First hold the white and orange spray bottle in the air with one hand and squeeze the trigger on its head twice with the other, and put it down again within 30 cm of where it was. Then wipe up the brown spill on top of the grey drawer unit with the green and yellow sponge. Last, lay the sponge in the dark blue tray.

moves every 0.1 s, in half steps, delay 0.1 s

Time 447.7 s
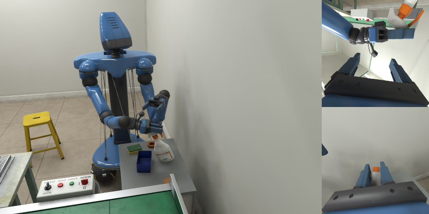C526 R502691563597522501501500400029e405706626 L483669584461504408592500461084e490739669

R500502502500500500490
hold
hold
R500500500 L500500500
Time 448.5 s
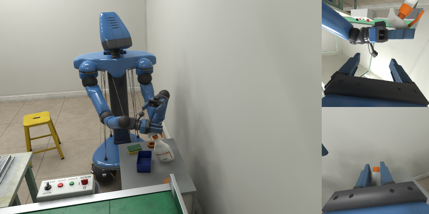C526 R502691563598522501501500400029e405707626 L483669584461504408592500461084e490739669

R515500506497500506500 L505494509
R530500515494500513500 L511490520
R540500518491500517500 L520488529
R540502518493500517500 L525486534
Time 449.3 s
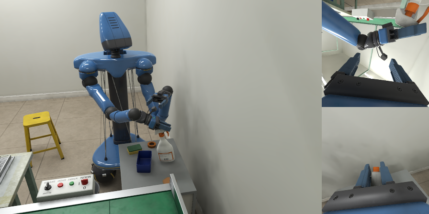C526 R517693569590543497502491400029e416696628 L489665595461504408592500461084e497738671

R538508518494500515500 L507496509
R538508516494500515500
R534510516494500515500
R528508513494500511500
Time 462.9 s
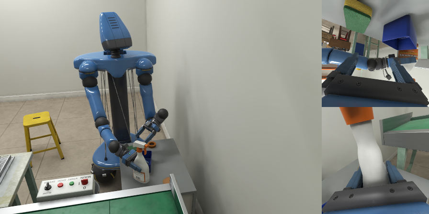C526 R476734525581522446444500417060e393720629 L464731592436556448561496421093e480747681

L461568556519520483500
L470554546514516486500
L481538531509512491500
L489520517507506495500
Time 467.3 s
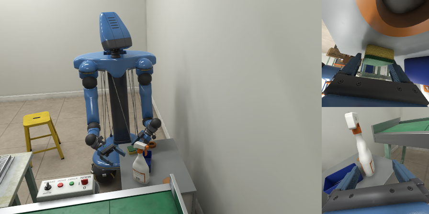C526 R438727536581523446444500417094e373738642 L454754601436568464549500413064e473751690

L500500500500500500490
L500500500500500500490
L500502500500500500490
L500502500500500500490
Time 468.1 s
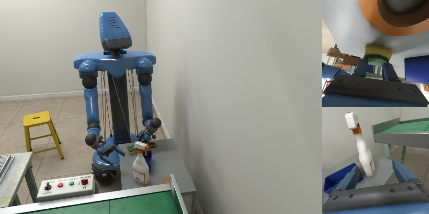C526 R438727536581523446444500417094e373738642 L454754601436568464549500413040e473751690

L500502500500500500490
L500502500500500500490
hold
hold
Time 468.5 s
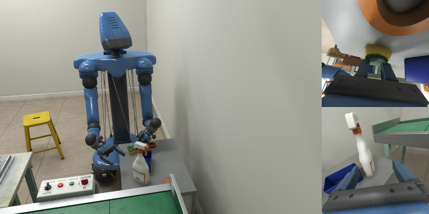C526 R438727536581523446444500417094e373738642 L454754601436568464549500413033e473751690

hold
hold
hold
L500500500
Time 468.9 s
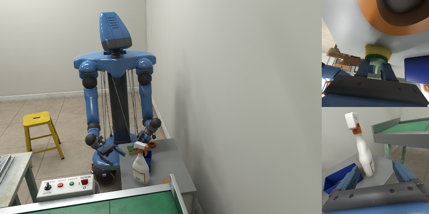C526 R438727536581523446444500417094e373738642 L454754601436568464549500413033e473751690

hold
hold
hold
hold
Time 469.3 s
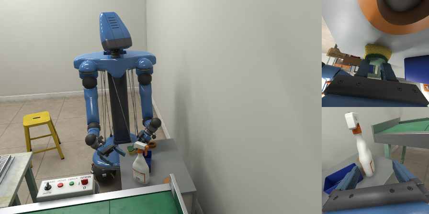C526 R438727536581523446444500417094e373738642 L454754601436568464549500413033e474751690

L500482500
L500460500
L500452500
L500458500
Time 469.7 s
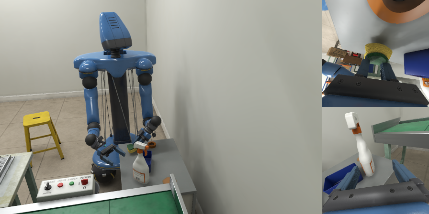C526 R438727536581523446444500417094e373738642 L454747601436568464549500413032e474750687

L500476500
hold
hold
L516486488496494499500
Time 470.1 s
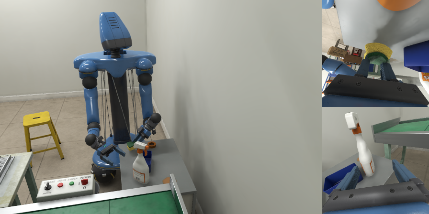C526 R438727536581523446444500417094e373738642 L454744601436568464549500413032e475749685

L537470473490488498500
L557456460486484496500
L569448450485480494500
L576442445483476493500
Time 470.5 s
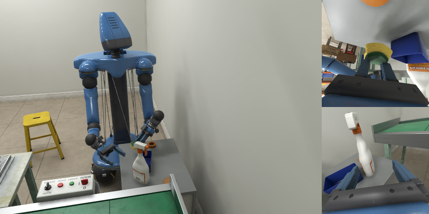C526 R438727536581523446444500417094e373738642 L465735592443566451559491419032e479747680

L578442442481474495500
L577448435483472495500
L574458429486470498500
L568472420490468498500
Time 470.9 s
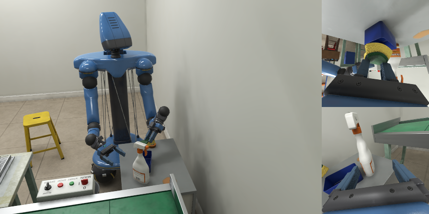C526 R438727536581523446444500417094e373738642 L482724578457561433573480435032e485742672

L563488411494464501500
L549506407499462504500
L539524407503464507500
L527540407505464509500
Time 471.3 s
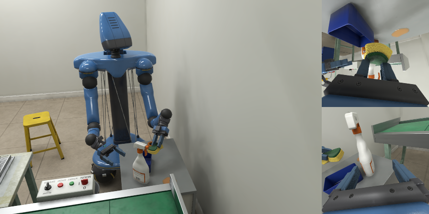C526 R438727536581523446444500417094e373738642 L494725558475559423588481457032e486737664

L518550410509466509500
L510556410510466512500
L508558412510466512500
L508560414512468512500
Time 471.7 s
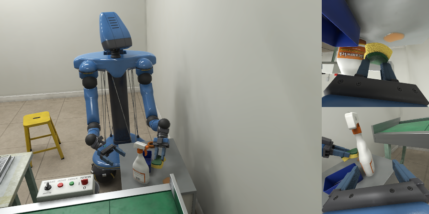C526 R438727536581523446444500417094e373738642 L497736538489563423598492480032e484730654

L507556420510470512500
L504544438509476509500
L501530458505484507500
L501516480504490503500
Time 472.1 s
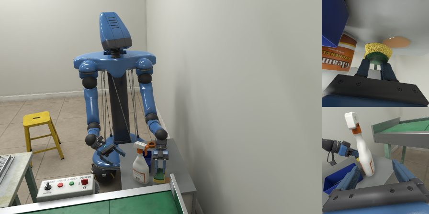C526 R438727536581523446444500417094e373738642 L499746524498568426600500497032e483719644

L499506496
L498500500500500500500
hold
hold
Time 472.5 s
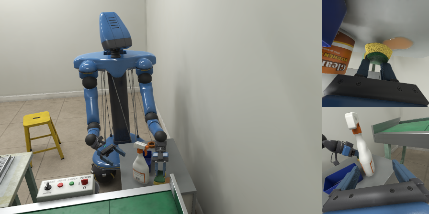C526 R438727536581523446444500417094e373738642 L499746523499568427600500499032e483718644

L498518502
L500536500
L504542501
L514536500
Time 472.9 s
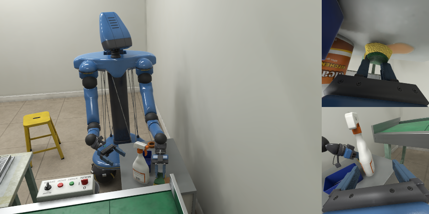C526 R438727536581523446444500417094e373738642 L499753523499568427600500499032e483718644

L532522501
L552514502
L563512500
L565510500
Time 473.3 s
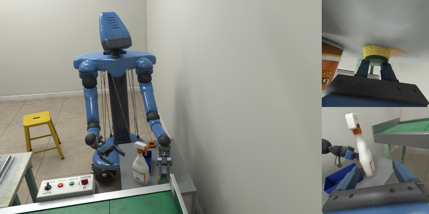C526 R438727536581523446444500417094e373738642 L508754523498567426600500498033e487715643

L564508502
R500500500 L564510504
L562508506
L557508509
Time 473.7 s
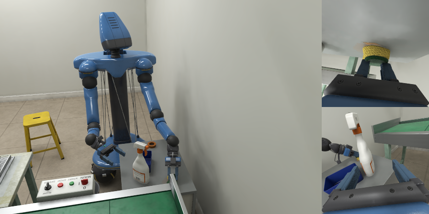C526 R438727536581523446444500417094e373738642 L521754523498567426600501498033e494709641

L529510523
L495508534
L465510527
L447510514
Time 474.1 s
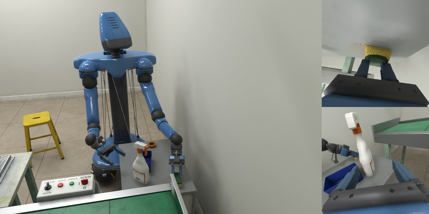C526 R438727536581523446444500417094e373738642 L522754528499567426600500499033e494716646

R500500498 L438510506
L437510504
L433510501
R500500500 L435508502
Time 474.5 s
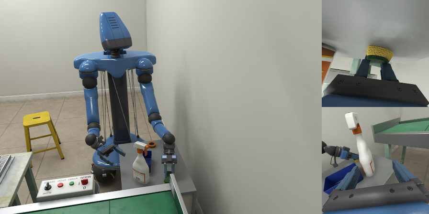C526 R438727536581523446444500417094e373738642 L509754529500567426600499499033e487722648

L441508503
L449510502
L467510501
hold
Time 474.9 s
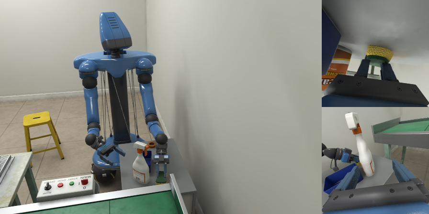C526 R438727536581523446444500417094e373738642 L500754529500567426600499499033e482725649

hold
hold
R500496500 L496504501
R500484500e500484500 L496492501e500484500
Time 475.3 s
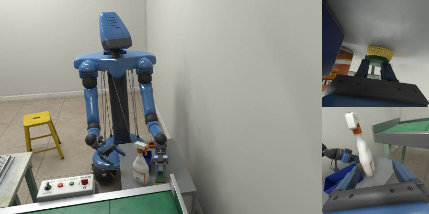C526 R438726536581523446444500417094e373738642 L499754529500568426600499499033e482725649

R500466500e500466500 L496474501e500466500
R500452500e500456498 L498456502e500456500
R498448500e500456498 L500446500e500456498
R500454500e500458498 L500450500e500458498
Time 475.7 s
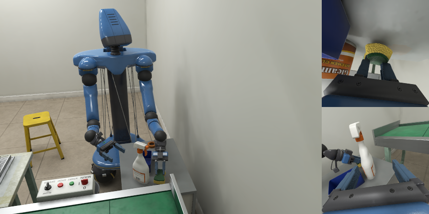C526 R438717536581523446444500417094e373730642 L499746529499568427600500499032e482716649

R500460500e500460500 L500458500e500460500
R500464502e500462502 L500462500e500462500
R500468502e499462504 L500466500e500462502
R500482500e499470504 L500480502e500470502
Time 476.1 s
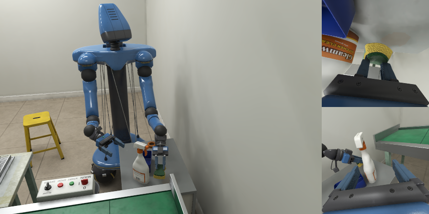C526 R438709536581523446444500417094e373721642 L499737529499568427600500499032e482708649

R500494500
hold
L500500498
hold
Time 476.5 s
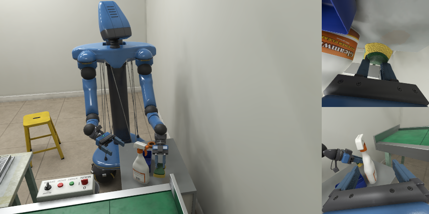C526 R438708536581523446444500417094e373719642 L499737529499568427600500499032e482706649

hold
L500496502
L502490511508500499500
L505484521516500501500
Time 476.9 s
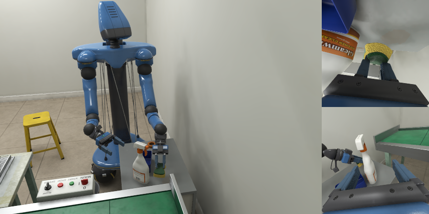C526 R438708536581523446444500417094e373719642 L499736530499570429600500499032e482706649

L507474532524498502500
L508470540530498501500
L501470543535498499500
L491472545536498500500
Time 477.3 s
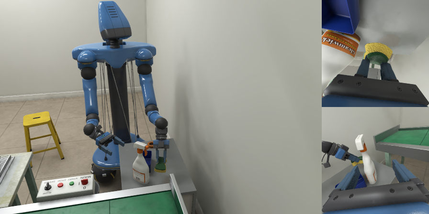C526 R438708536581523446444500417094e373719642 L500730538500583445600500500032e483701645

L476478547536498500500
L462482547536498500500
L444490546536498500500
L430496546536498500500
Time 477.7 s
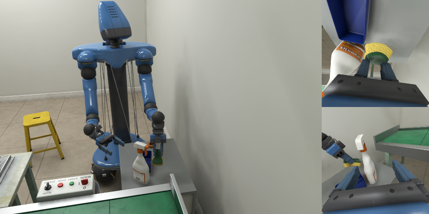C526 R438708536581523446444500417094e373719642 L492727548500595469600500502032e479696641

L422500544536498502500
L420502542534498501500
L436502532526498500500
L456500523518498501500
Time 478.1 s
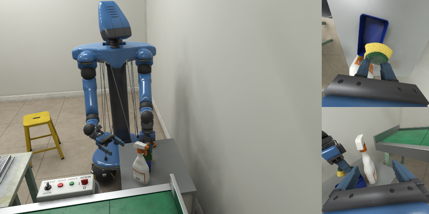C526 R438708536581523446444500417094e373719642 L476727556500600492600500503032e472692637

L478498513
hold
hold
hold
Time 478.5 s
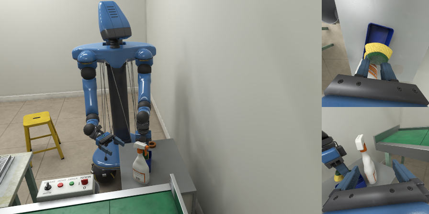C526 R438708536581523446444500417094e373719642 L474727558500600496600500504032e470691637

L500502498506496499500
L500508498512492500500
L500526498512492500500
L500544500510492500500
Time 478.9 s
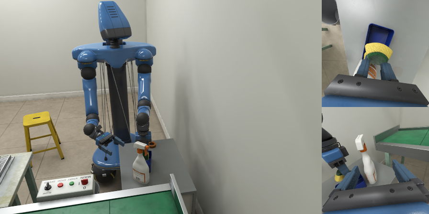C526 R438708536581523446444500417094e373719642 L474730557500600503600499508032e470686634

L500548500
L500544500
L500538500
L500528500498500500540
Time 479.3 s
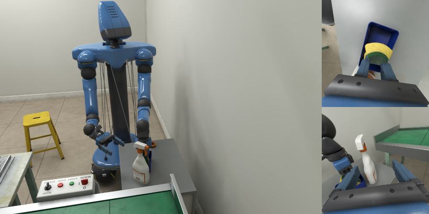C526 R438708536581523446444500417094e373719642 L474740557500600506599499510032e470686634

L500516500500500500540
L500504500500500500540
L500498500500500500540
L500498502500500500533
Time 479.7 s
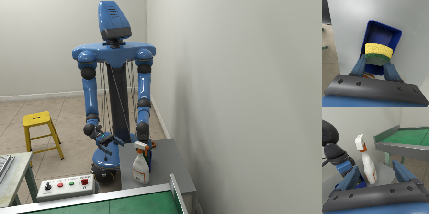C526 R438708536581523446444500417094e373719642 L474742557500600505599499510063e470686634

hold
L500500500
hold
hold
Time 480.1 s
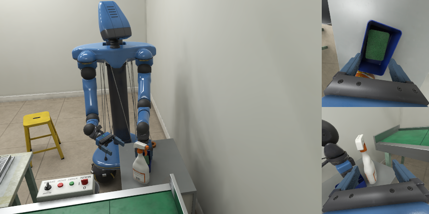C526 R438708536581523446444500417094e373719642 L474742557500600505599499510081e470686634

hold
hold
hold
L500480500
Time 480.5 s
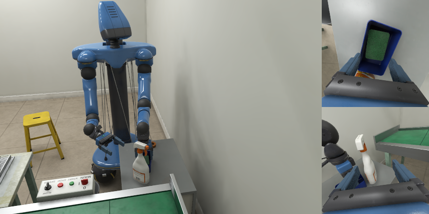C526 R438708536581523446444500417094e373719642 L474742557500600505599499510081e470686634

L500458500
L500440500
L500432502
L500440502
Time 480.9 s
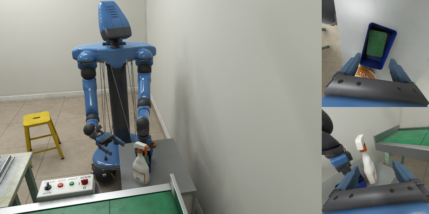C526 R438708536581523446444500417094e373719642 L474730557500600505599499510081e470684633

L500456500
L500478500
hold
hold
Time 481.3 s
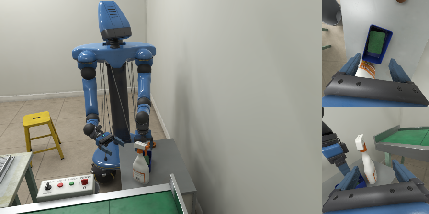C526 R438708536581523446444500417094e373719642 L474725557500600505599499510081e470682632

hold
L500498500
hold
hold
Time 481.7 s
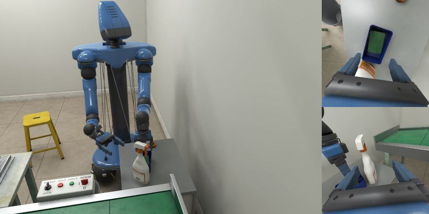C526 R438708536581523446444500417094e373719642 L474725557500600505599499510081e470682632

hold
hold
hold
hold
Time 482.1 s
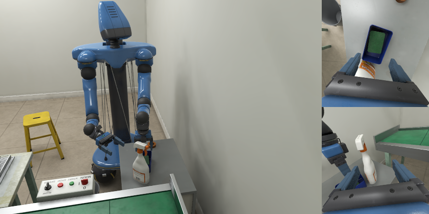C526 R438708536581523446444500417094e373719642 L474725557500600505599499510081e470682632

hold
hold
hold
hold
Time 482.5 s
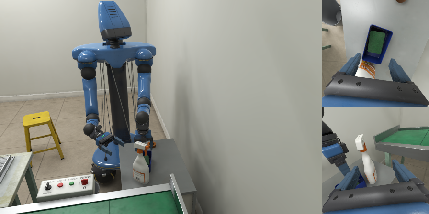C526 R438708536581523446444500417094e373719642 L474725557500600505599499510081e470682632

done
